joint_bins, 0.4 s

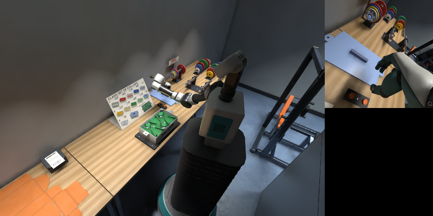R joints 33 26 65 -18 -103 91, 456 -551 159, -1 -3 -100, -34 -94 3, 40, tips 15 19 125, 24 74 126, 6 74 125, -10 40 66, -22 39 59. Torso joints 430. Base. Camera 106 736 1099, 20 -73 -65, -95 -31 5

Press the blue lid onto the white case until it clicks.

127 128 130 128 127 128 106 128 128 128 128 128 128 128 128 128 128 128 128 128 128 128 128 140 58 127
